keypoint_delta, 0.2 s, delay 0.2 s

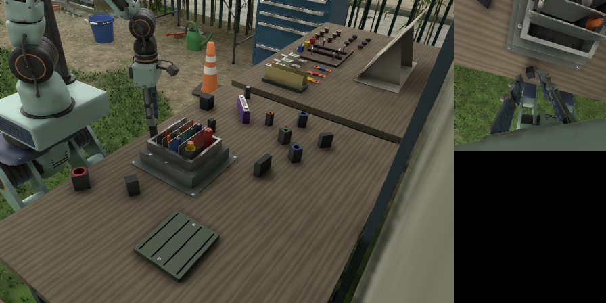R -205 577 936, 1 100 0, -6 0 -100, 35. Base. Camera 660, 3 60 80, 100 -5 0

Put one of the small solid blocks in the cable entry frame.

R500520500500500499501500499 B500500500
